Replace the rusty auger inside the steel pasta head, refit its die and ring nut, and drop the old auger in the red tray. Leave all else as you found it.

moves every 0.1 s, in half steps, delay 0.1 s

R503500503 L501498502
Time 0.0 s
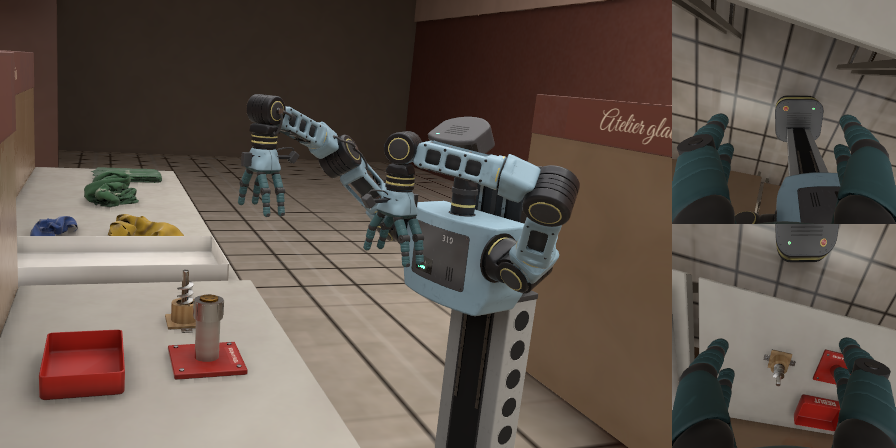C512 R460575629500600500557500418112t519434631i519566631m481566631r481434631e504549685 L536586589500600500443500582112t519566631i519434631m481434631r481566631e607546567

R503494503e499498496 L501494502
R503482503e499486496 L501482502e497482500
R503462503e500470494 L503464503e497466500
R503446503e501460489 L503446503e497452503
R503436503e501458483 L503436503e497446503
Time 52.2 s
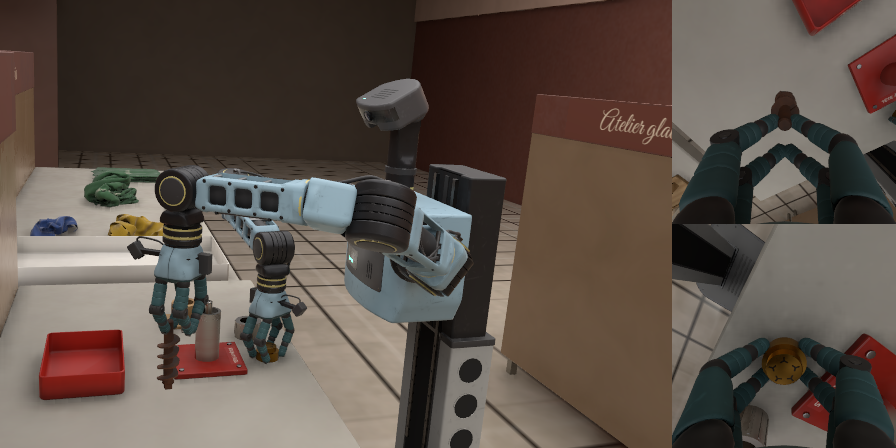C512 R474639569500600500441500420028t519478632i519523632m481524632r481478632e443569638 L445600497500600500525500597008t518513631i519488631m481496630r481507630e521546482

Rt500519491i500471486m500470486r500529486
R501494502i500473487r500527487
R501472502t499516493m500473487
R500444503
R496414501
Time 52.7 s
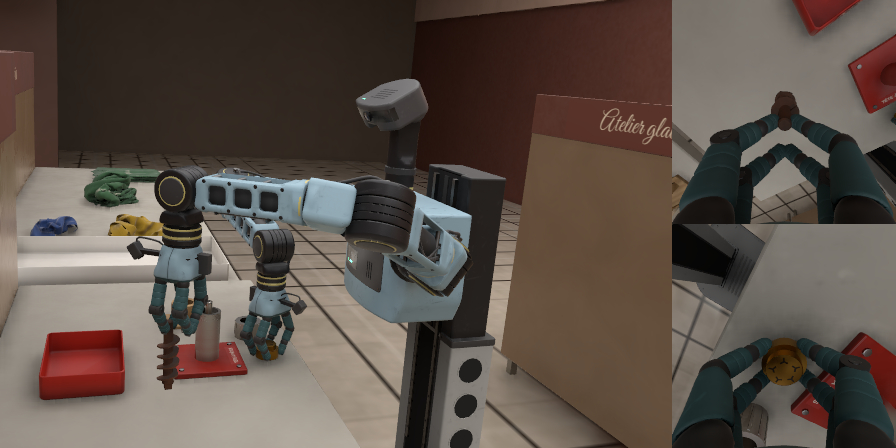C512 R474637569500600500441500420024t520481630i519520630m481521630r481480630e443569638 L445600497500600500525500597008t518513631i519488631m481496630r481507630e521546482

R490390498t499517493i500472486m500471486r500528486
R482378494t499520492i500469484m500468484r500532484
R471376491t499522490i500466481m500465480r500535480
R449390481t499523489i500464479m500463478r500537478e511454501
R427408473
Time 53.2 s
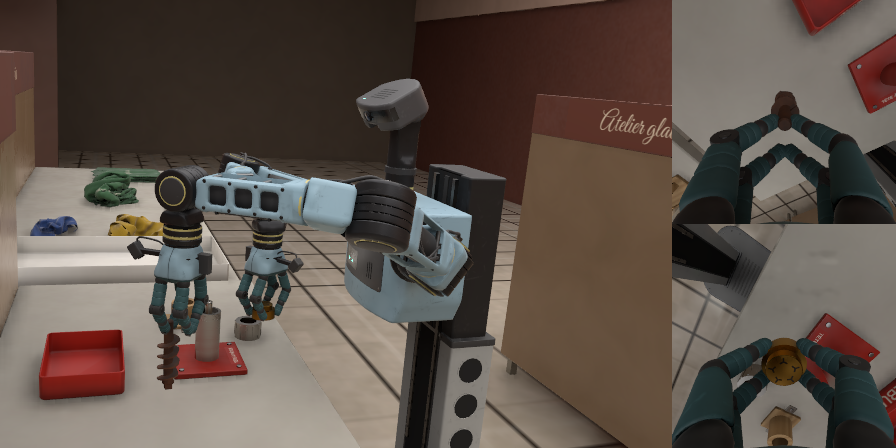C512 R470614568500600500441500420023t519481629i519520630m481521630r481480630e444560640 L445600497500600500525500597008t518513631i519488631m481496630r481507630e521546482

R412434468m500463479
R405458466
R409476468
R421488473
R445502482
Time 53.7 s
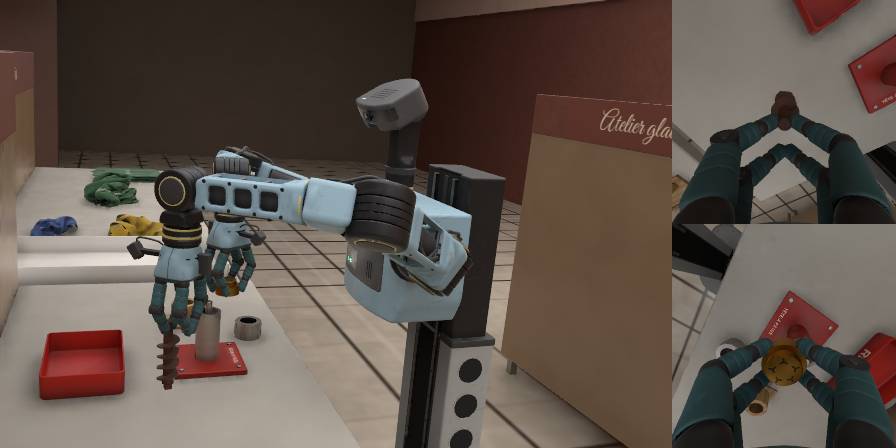C512 R450603560501600500441501420023t520481629i519520630m481521630r481480630e446556636 L445600497500600500525500597008t518513631i519488631m481496630r481507630e521546482

R465514490 L503496503
R483514496500500503500
R493508501
hold
hold
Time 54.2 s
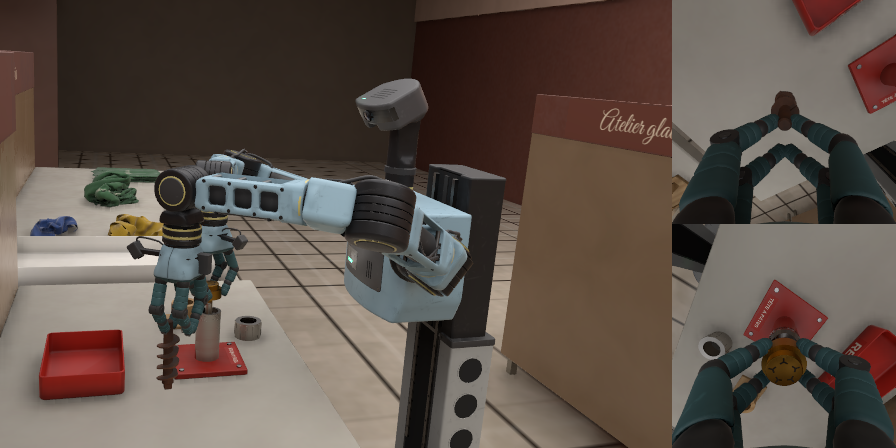C512 R445605558500600500441501420023t520481629i519520630m481521630r481480630e446558634 L445600497500600500525500597008t518513631i519488631m481496630r481507630e521546482

Lt500487495i501520490
hold
R501500502
R503508503
R503514503
R503518503
R503520503
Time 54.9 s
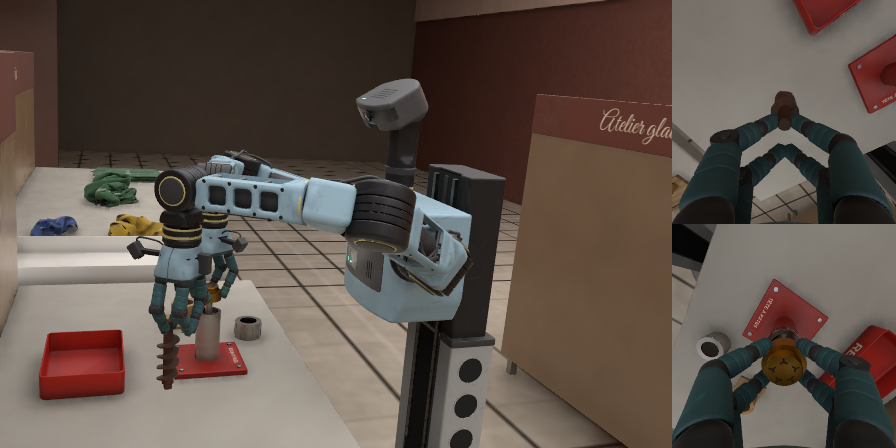C512 R445607558500600500441500419023t520481629i519520630m481521630r481480630e445559635 L445600497500600500525500597008t519513631i519488631m481496630r481507630e521546482

R503520503
R503520503
R501516502
R501510502t499522490i501464479m501463478r501536478
R503504503
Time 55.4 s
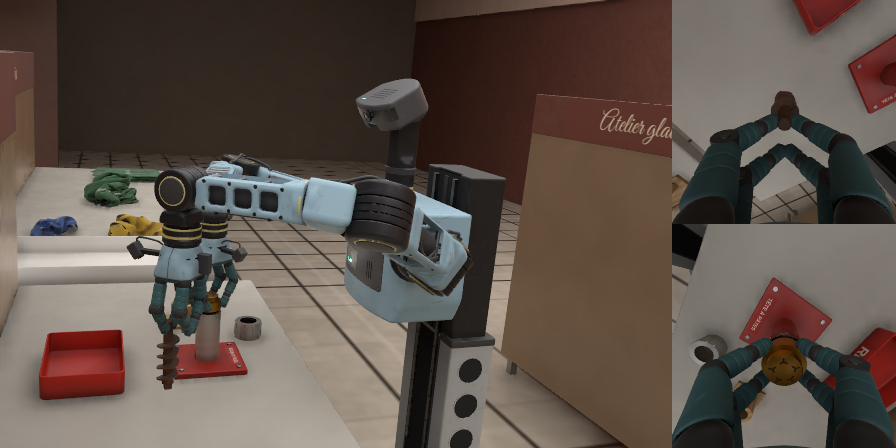C512 R445611558500600500441500420023t520481629i519520630m481521630r481480630e445560635 L445600497500600500525500597008t519513631i519488631m481496630r481507630e521546482

R503500503
hold
hold
Rt499511496i501480492m501480492r501520492
Rt500501500i500501500m500501500r500501500
Rt500498500i500502500m500502500r500498500
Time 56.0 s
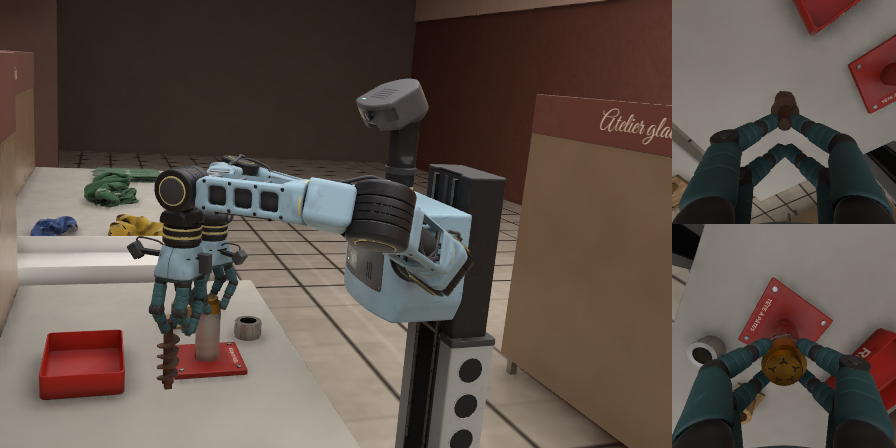C512 R445612558500600500441500420024t520480629i519520630m481521630r481479630e445561635 L445600497500600500525500597008t519513631i519488631m481496630r481507630e521546482

R503494503t500496500i500504500m500504500r500496500
R503474503t499489500i500510500m500510500r500489500
R504452507t499479501i500520500m500520500r500479500
R513444531t499483501i500517500m500516500r500484500
R525454560t499491500i500510500m500509500
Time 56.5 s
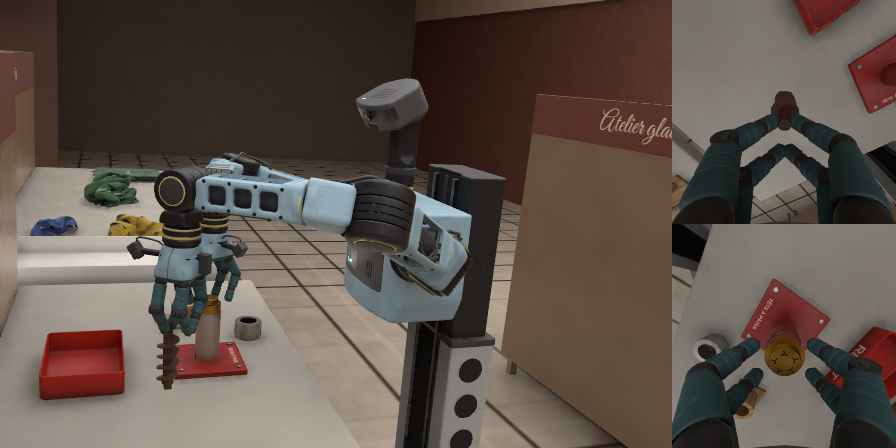C512 R446606559500600500441500420061t519461631i519538631m481539631r481462631e445558636 L445600497500600500525500597008t519513631i519488631m481496630r481507630e521546482

R538476589t500498500i500503500r500497500e500484582
R543498608e500498598
R547516615e504508605
R547528613
R545546604
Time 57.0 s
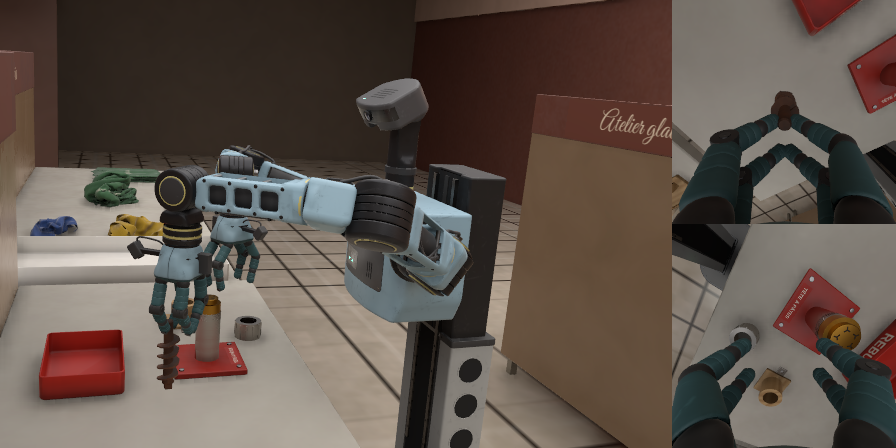C512 R454605580499600499441499420066t519459631i519541631m481541631r481459631e445558656 L445600497500600500525500597008t519513631i519488631m481496630r481507630e521546482

R539564591502500499500
R532576570
R523580551
R516574534
R512562524
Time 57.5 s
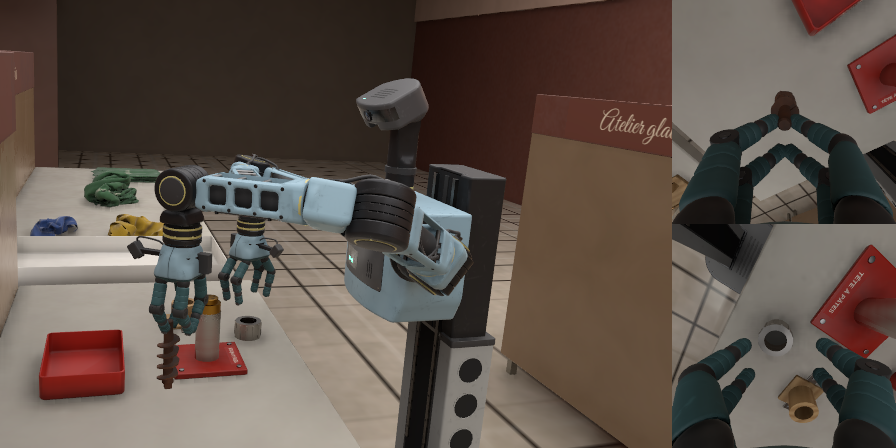C512 R459620594500600500441500420066t519459631i519541631m481541631r481459631e447566670 L445600497500600500525500597008t519513631i519488631m481496630r481507630e521546482

R509538513
hold
hold
hold
R501500502
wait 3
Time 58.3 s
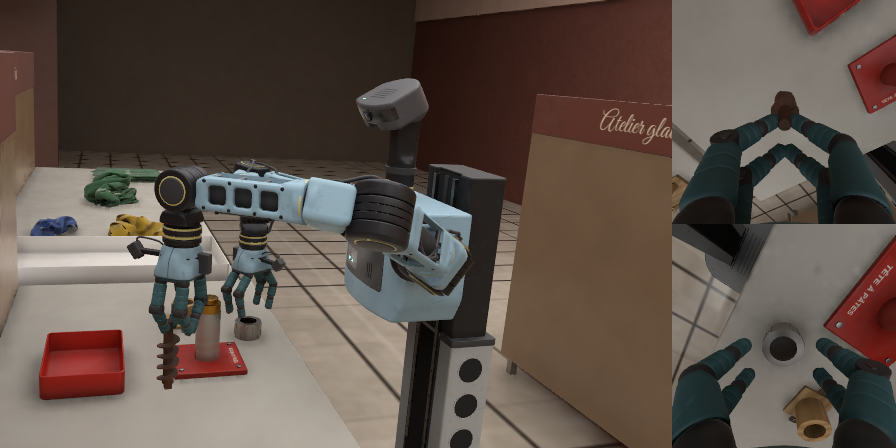C512 R460625596500600500441500420066t519459631i519541631m481541631r481459631e448568671 L445600497500600500525500597008t519513631i519488631m481496630r481507630e521546482

hold
R502500499
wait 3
R501516504
R501532507e501506504
R500546506
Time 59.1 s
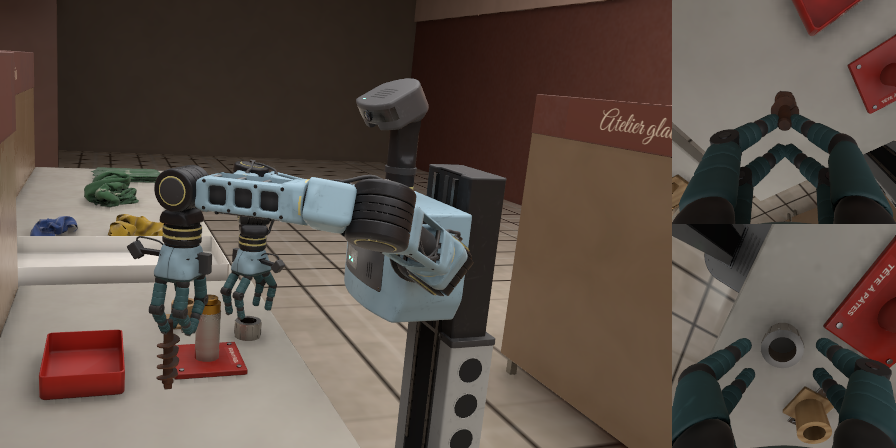C512 R460628596500600500441500420066t519459631i519541631m481541631r481459631e448569671 L445600497500600500525500597008t519513631i519488631m481496630r481507630e521546482

R500546503
R501542502
R503532500498500501500
R504520502
hold
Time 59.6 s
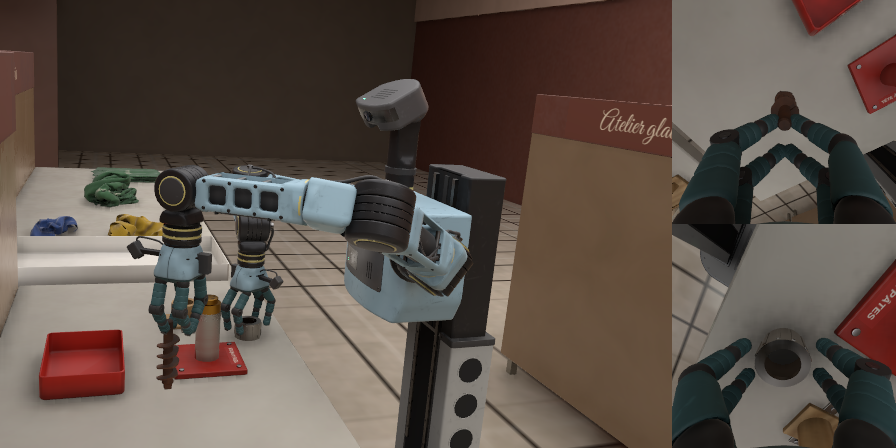C512 R460636596500600500441500420066t519459631i519541631m481541631r481459631e447572671 L445600497500600500525500597008t519513631i519488631m481496630r481507630e521546482

R501502502
Lt500487494i501520490
Li501520490
Li501520490
Rt500512500i500488500m500487500r500512500 Lt500488495i501520490
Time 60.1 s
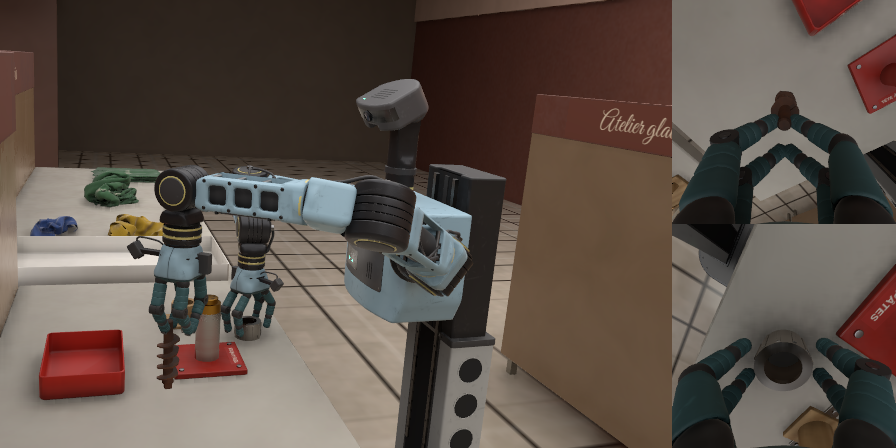C512 R460637596500600500441500420066t519459631i519541631m481541631r481459631e447572671 L445600497500600500525500597008t519512631i519488631m481496630r481507630e521546482

R503500500 Li501520490
Rt500512500i500488500m500488500r500512500 Li501520490
Rt500504500i500496500m500497500r500504500 Li501520490
R501500502t500508498i500487497m500488497r500513497 Li501520490
Rt500518494i500472490m500472490r500528490 Li501520490
Rt500527489i500460481m500459480r500541481 Li501520490
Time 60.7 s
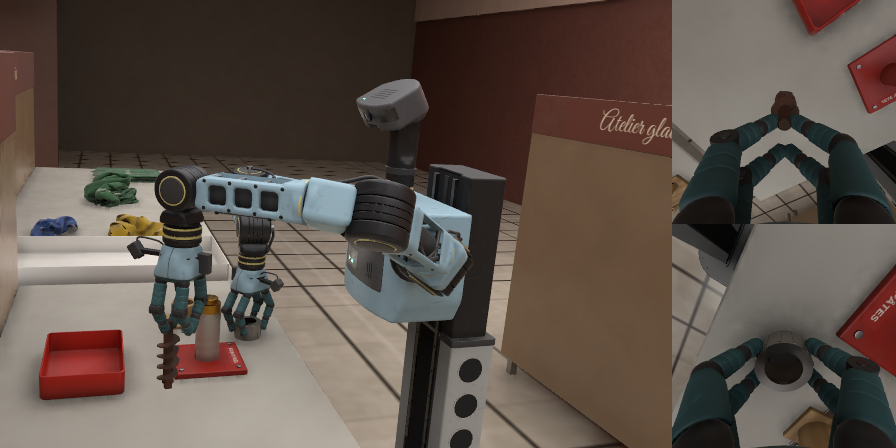C512 R460637596500600500441500420040t519472630i519528631m481528630r481472631e447572671 L445600497500600500525500597008t519512631i519488631m481496630r481507630e521546482

Ri500461481r500540481 Li501520490
R501486502 Li501520490
R501462502500498500500t499524491i500461481 Li502520490
R500430497500490500500 Li502520490
R499402490500480500500 Li502520490
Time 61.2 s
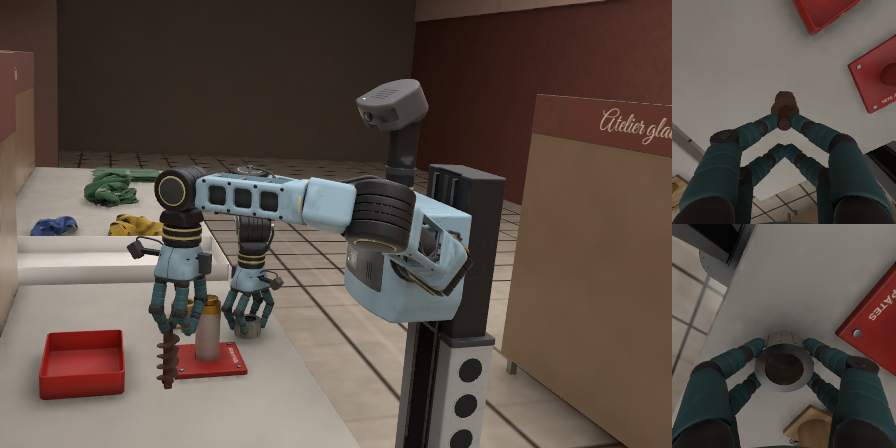C512 R460633596500600500441500419037t520474629i519527630m481526630r481473630e448570671 L445600497500600500525500597008t519512631i519488631m481496630r481507630e521546482

R497384484500470500500 Li502520490
R493378477500466500500 Li502520490
R487382464500464500500e496448459 Li502520490
R480394443500462500500 Li502520490
R472414421500462500500 Li502520490
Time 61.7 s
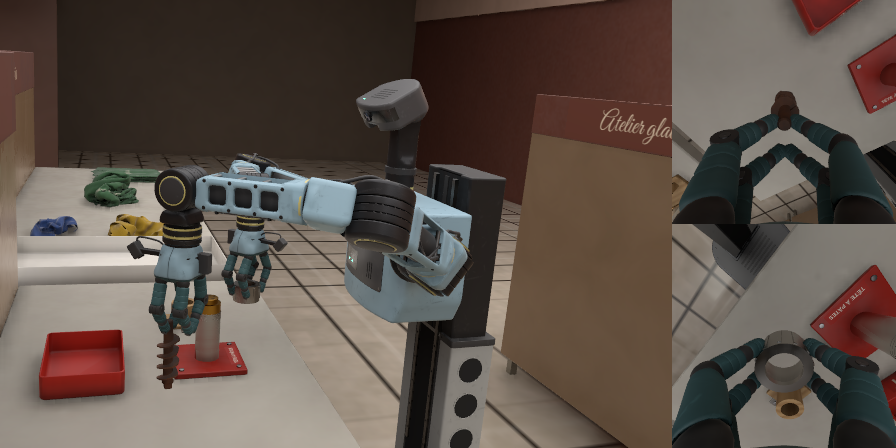C512 R458610591500600499460499408037t519474629i519527630m481526630r481473630e447560665 L445599497500600500525500597008t519512631i519488631m481496630r481507630e521546482

R463440402501464502500 Li502520490
R458462393501464502500 Li502520490
R460478392498466501500 Li502520490
R463486402498470501500 Li502520490
R468492414498474501500 Li502520490
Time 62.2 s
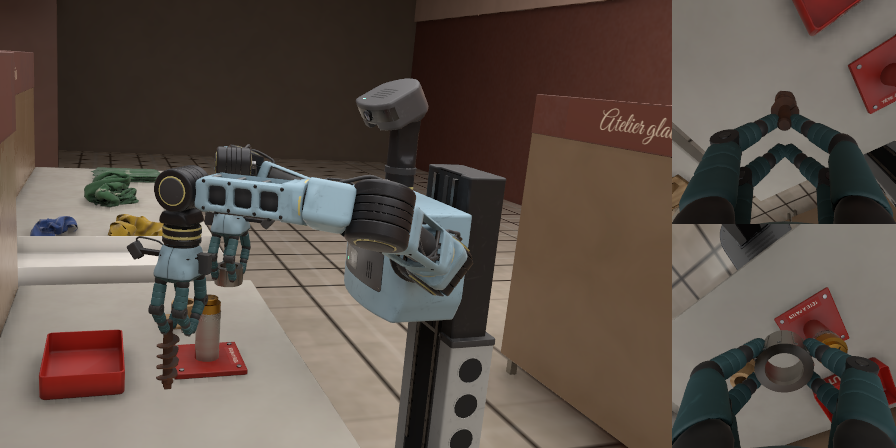C512 R450599570501600501486501401037t519474629i519527630m481526630r481473630e445556643 L445600497500600500525500597008t519512631i519488631m481496630r481507630e521546482

R475500434498482501500 Li502520490
R483512456497490503500 Li502520490
R490516477e497520476 Li502520490
R496512493 Li502520490
Li502520490
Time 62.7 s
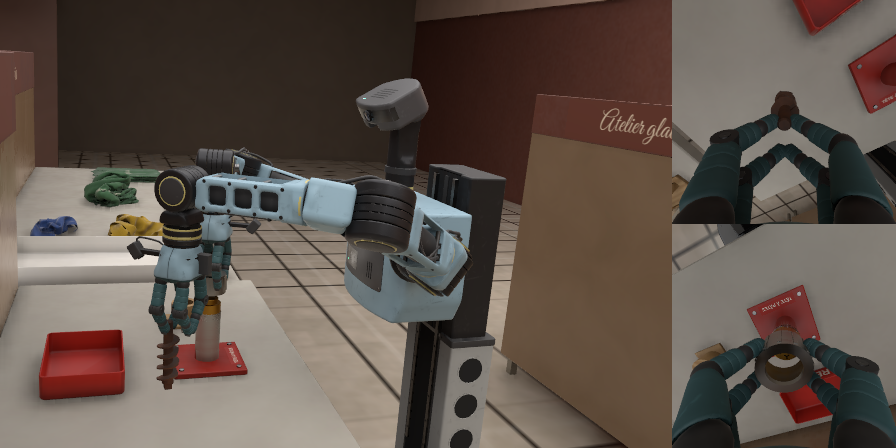C512 R445600558500600500496500400037t519474629i519527630m481526630r481473630e445558634 L445600497500600500525500597008t519512631i519488631m481496630r481507630e521546482

Li502520490
Li502520490
Li502520490
R500500503 Li502520490
R500512503 Li502520490
R501524504 Li502520490
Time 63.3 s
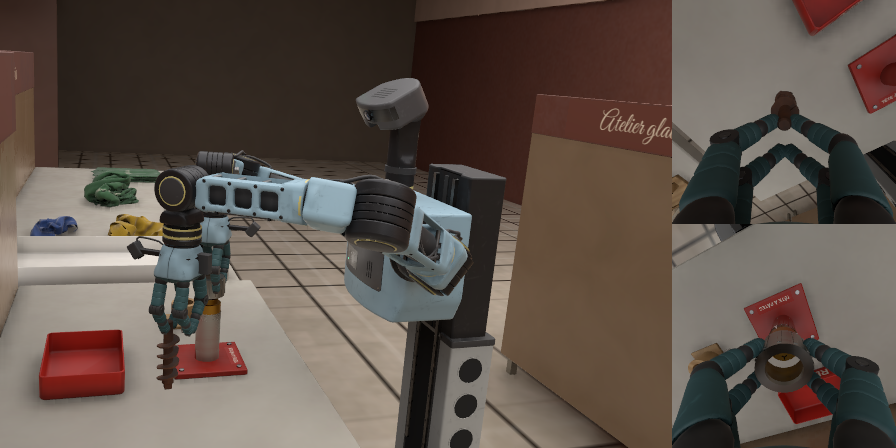C512 R445601558500600500496500400037t519474629i519527630m481526630r481473630e445559634 L445600497500600500525500597008t519512631i519488631m481496630r481507630e521546482

R503532503 Li502520490
R503534503 Li502520490
R503532503 Li502520490
R501526504 Li502520490
R503520503 Li502520490
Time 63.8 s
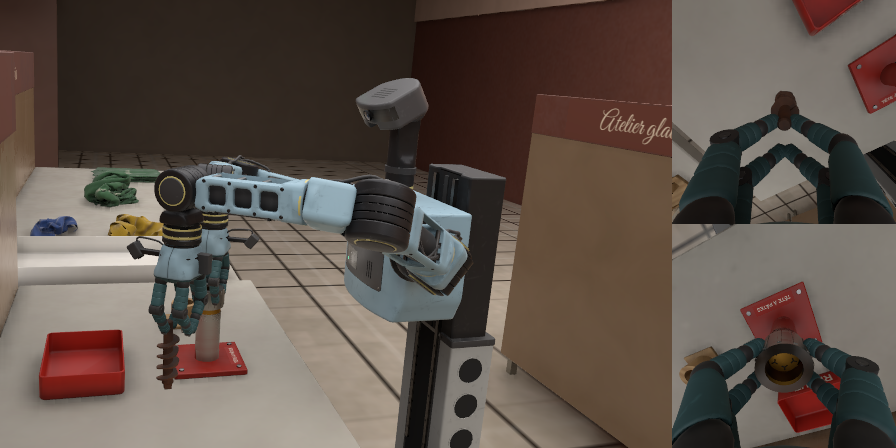C512 R445607558500600500496500400037t519474629i519527630m481526630r481473630e444562634 L445600497500600500525500597008t519512631i519488631m481496630r481507630e521546482

R501516502500506500500 Li502520490
R501510502500544500500 Li502520490
R501504502500588500500 Li502520490
R501500502500620500500 Li502520490
R501500502500632500500 Li502520490
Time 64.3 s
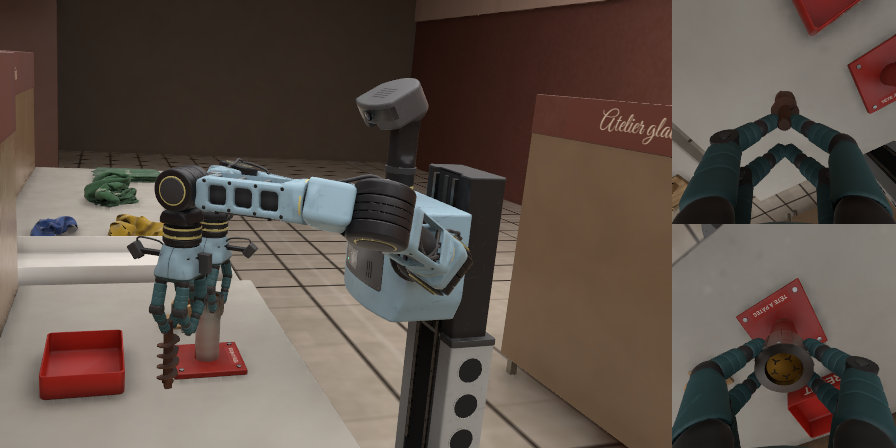C512 R445611558499600500466500406037t519474629i519527630m481526630r481473630e444563635 L445599497500600500525500597008t519512631i519488631m481496630r481507630e521546482

R501500502500636500500 Li502520490
R501500502500636500500e504484499 Li502520490
R501500502499636498500 Li502520490
R501500502499636498500 Li502520490
R501500502499638498500 Li502520490
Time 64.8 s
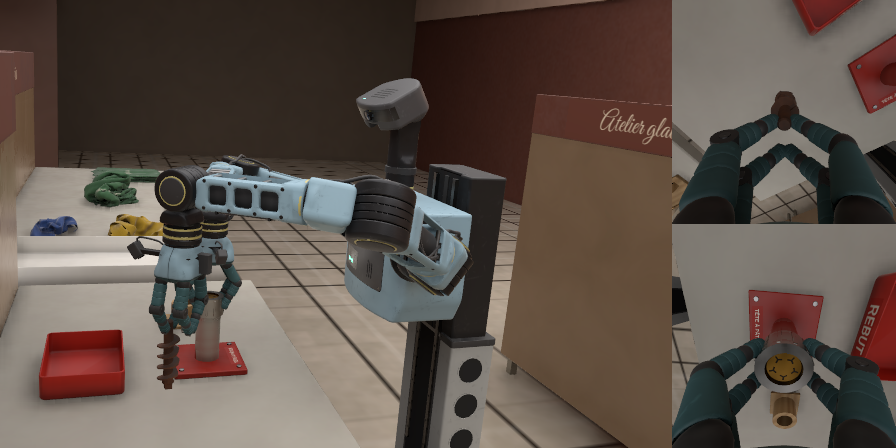C512 R445611558499600500403500477037t519474629i519527630m481526630r481473630e445560635 L445600497500600500525500597008t519512631i519488631m481496630r481507630e521546482

R501500502500638500500 Li502520490
R501500502500638500500 Li502520490
R501500502498636501500 Li502520490
R501500502498636501500e506480500 Li502520490
R501500502498636501500 Li502520490
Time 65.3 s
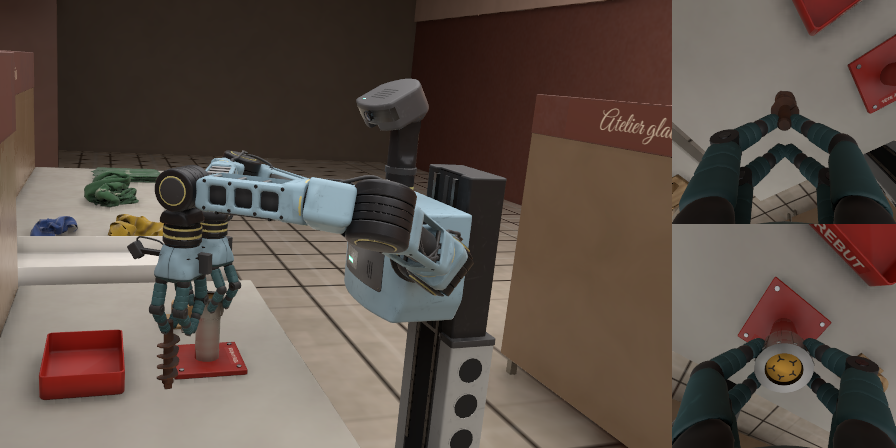C512 R445611558500600501422499563037t519474629i519527630m481526630r481473630e445558635 L445600497500600500525500597008t519512631i519488631m481496630r481507630e521546482

R501500502499638498500 Li502520490
R501500502497638500500 Li502520490
R501500502498636501500 Li503520490
R501500502498636501500 Li503520490
R501500502500636500500 Li503520490
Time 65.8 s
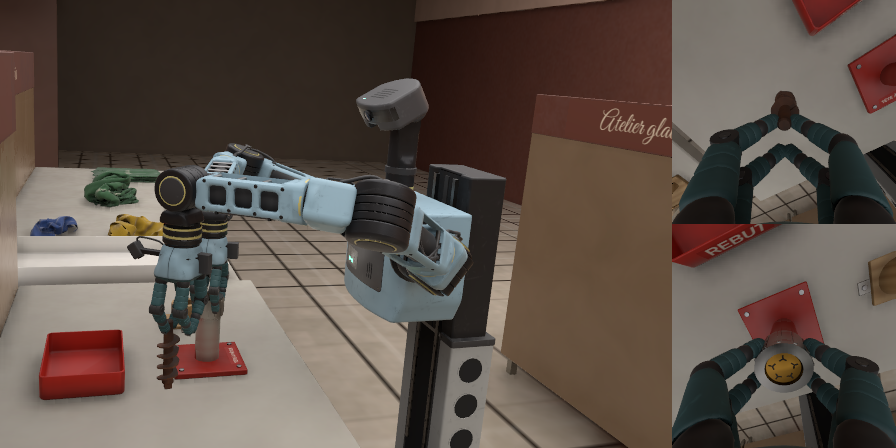C512 R445611558500600500521500598037t519474629i519527630m481526630r481473630e447553635 L445600497500600500525500597008t519512631i519488631m481496630r481507630e521546482

R501500502498638501500e509478498 Li503520490
R501500502500638500500 Li503520490
R501500502498636501500 Li503520490
R501500502498636501500 Li503520490
R501500502500636500500t499523492i501461481m501461480r501539481 Li503520490
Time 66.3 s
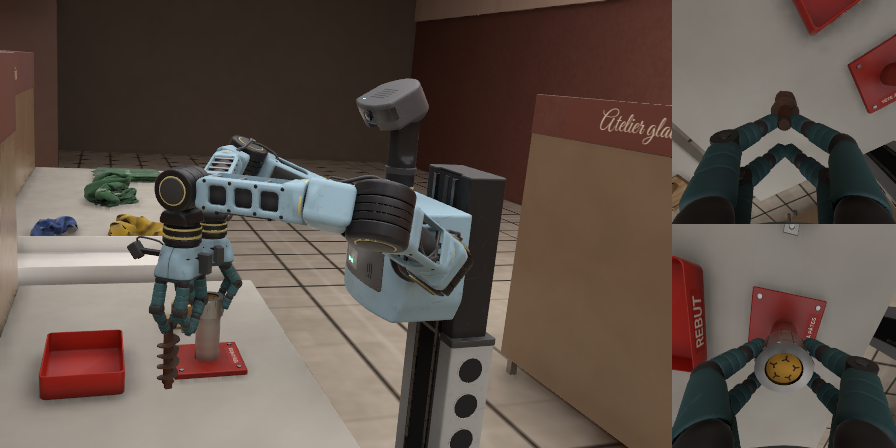C512 R445611558500600500594500534037t519474629i519527630m481526630r481473630e449549635 L445600497500600500525500597008t519512631i519488631m481496630r481507630e521546482

R501500502500638500500e513474494 Li503520490
R501500502500638500500 Li503520490
R501502502501636502500 Li503520490
R501502502501636502500 Li503520490
R501500502500636500500 Li503520490
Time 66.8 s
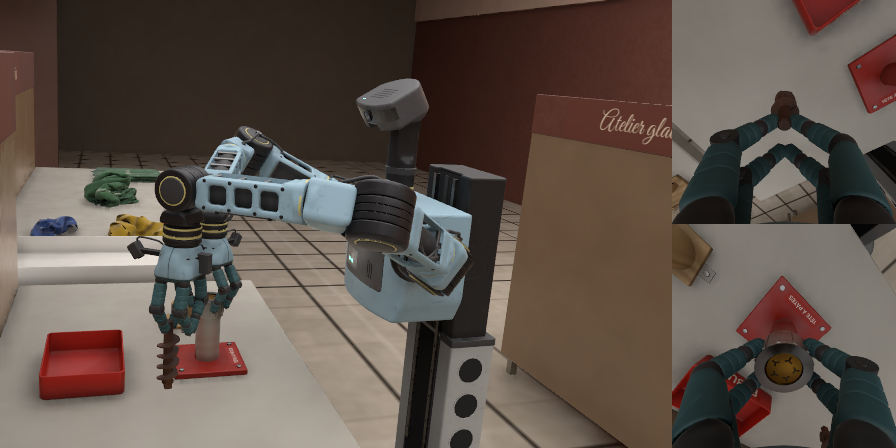C512 R445611558500600500585500447037t519474629i519527630m481526630r481473630e451544634 L445600497500600500525500597008t519512631i519488631m481496630r481507630e521546482

R501500502500636500500 Li503520490
R504502502500628500500t499524492i501461481m501461481r501539481e546440474 Li503520490
R507504502502618499500i501461481m501461481r501539481e607392437 Li503520490
R503502503500594500500i501462481m501461481r501539481e626392425 Li503520490
R501500502500560503500i501462481m501461481r501539481 L506496500501498502500i503520490
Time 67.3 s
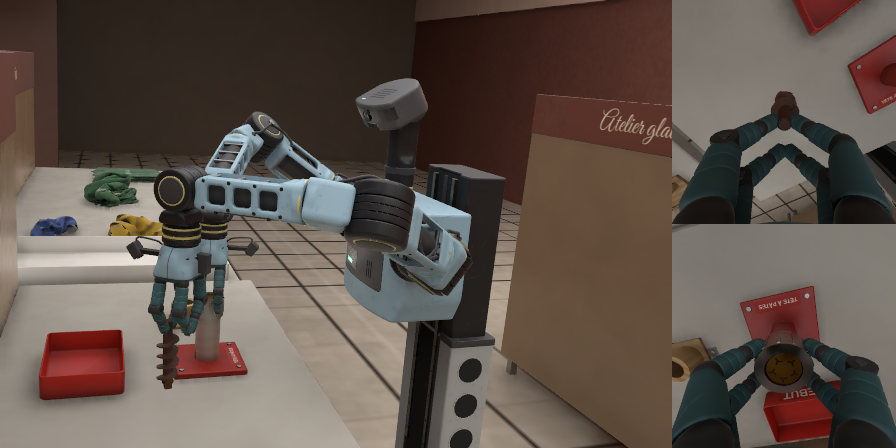C512 R445611558501600500498500400036t519474630i519527630m481526630r481473630e466528627 L445600497500600500525500597008t519512631i519488631m481496630r481507630e521546482

Ri501462482m501461481r501539481 Li503520490
Ri501462482m501461481r501539481 Li503520490
Ri501462482m501461481r501539481 Li503520490
Ri501462482m501461481r501539481 Li503520490
R503502503t499519495i501470488m501469488r501531488 Li503520490
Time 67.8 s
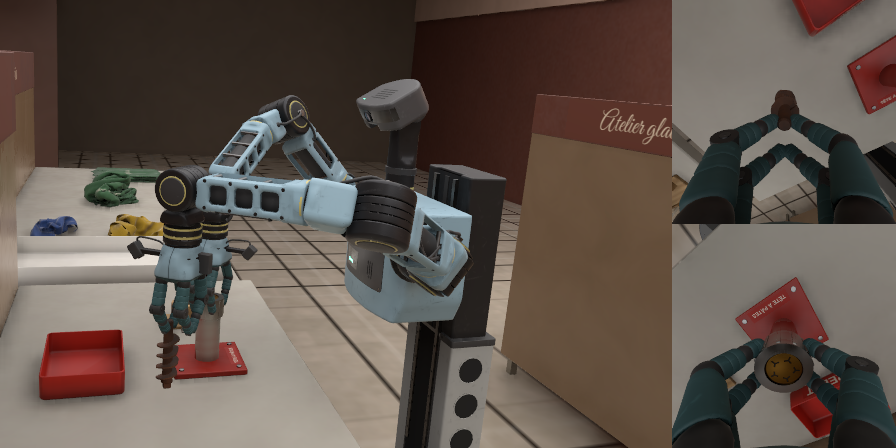C512 R445611558499600500479500402037t519474630i519527630m481526630r481473630e471524623 L445599497500600500524500597008t519512631i519488631m481496630r481507630e521546482

R503500503t500506498i500489497m500489497r500511497 Li503520490
R501498502t500499500i500501500m500501500r500499500 Li503520490
Rt500497500i500503500m500503500r500497500 Li503520490
R503498503500492500500t500496500i500505500m500505500r500496500 Li503520490
R503498503500454500500t500493500i500507500m500507500r500494500 Li503520490
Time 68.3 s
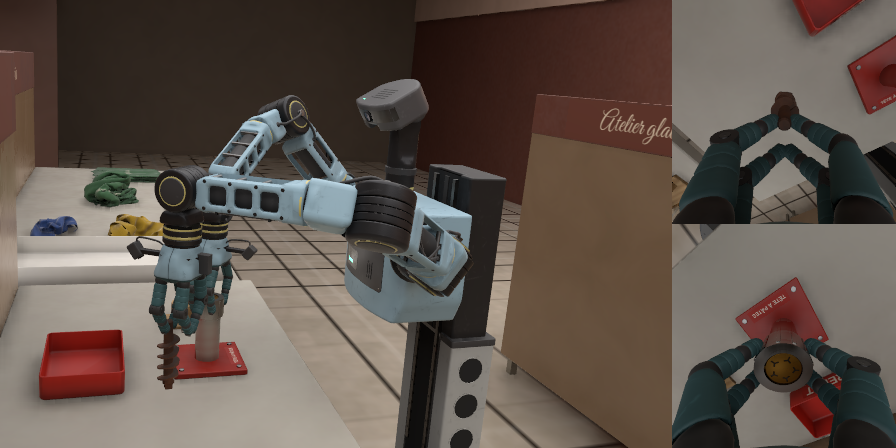C512 R445611558499600500480500402043t519471630i519529630m481529630r481469630e471524623 L445600497500600500524500597008t519512631i519488631m481496630r481507630e521546482

R501498504500412500500t499493501i500506501m500507501r500494501 Li503520490
R501498504500380500500t499496501m500504501r500497501 Li503520490
R500500503500368500500t500499501 Li503520490
R500500503500366500500 Li503520490
R501500502500364500500 Li503520490
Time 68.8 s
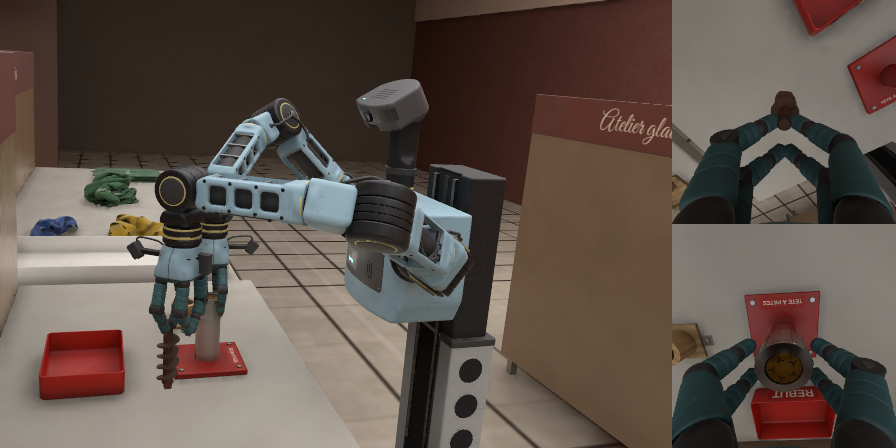C512 R445611558500600500548500412056t519464631i519536631m481536631r481464631e464529628 L445600497500600500524500597008t519512631i519488631m481496630r481507630e521546482

R503498503500364500500e468528515 Li503520490
R503498503500364500500 Li503520490
R503498503500364500500 Li503520490
R501500504500364500500 Li503520490
R500500503500364500500 Li503520490
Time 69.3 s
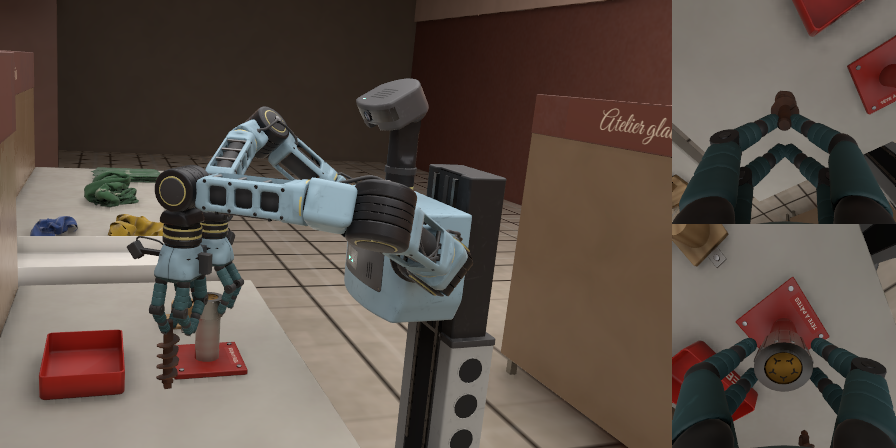C512 R445611558500600500599500484056t519464631i519536631m481536631r481464631e459534631 L445600497500600500524500597008t519512631i519488631m481496630r481507630e521546482

R500500503500364500500 Li503520490
R503500503500364500500 Li503520490
R503500503500364500500e481528506 Li503520490
R503500503498364501500 Li503520490
R501498502498362501500 Li503520490
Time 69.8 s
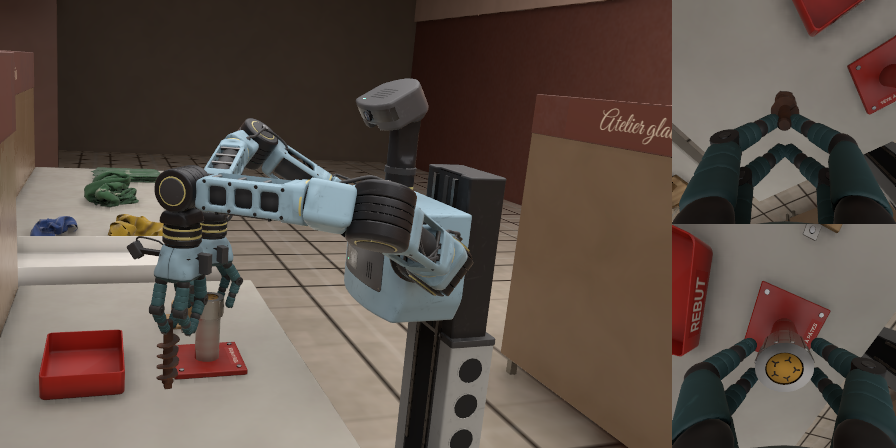C512 R445611558500600500559499581056t519464631i519536631m481536631r481464631e453542633 L445600497500600500524500597008t519512631i519488631m481496630r481507630e521546482

R501498502500362500500 Lt499488495i503520490
R500498503500364500500 Li504520490
R501500504500364500500e489524502 Li504520490
R503500503500364500500 Lt500488495i504520490
R503500503500364500500 Li503520490
